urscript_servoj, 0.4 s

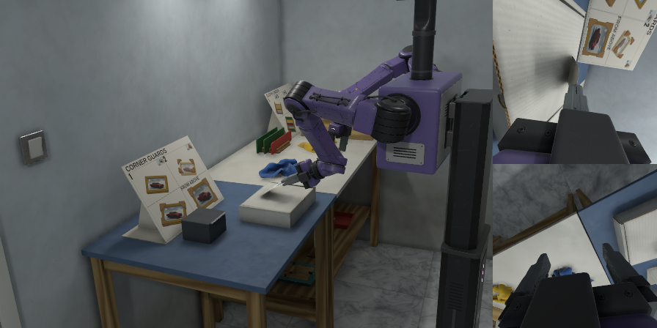R joints 130 62 36 128 63 72 51, 429 -258 178, 17 -2 -98, 16 99 0, 94. L joints 101 -7 39 103 2 98 25, 519 6 121, 90 9 -42, 42 5 91, 0. Torso joints 826. Base. Camera -304 1522 757, 52 -80 -31, -84 -53 -5
servoj([2.2688, 1.0737, 0.6230, 2.2393, 1.1034, 1.2602, 0.8898]) # right
rq_move(0) # right
servoj([1.7706, -0.1276, 0.6887, 1.8027, 0.0383, 1.7092, 0.4435]) # left
rq_move(254) # left
set_torso([0.826])
set_base([0.000, 0.000, 0.0000])

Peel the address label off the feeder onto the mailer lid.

servoj([2.2684, 1.0742, 0.6231, 2.2387, 1.1042, 1.2595, 0.8889]) # right
servoj([1.6881, -0.1831, 0.6392, 1.7595, 0.0004, 1.7458, 0.4848]) # left
set_base([0.000, 0.000, 0.0002])
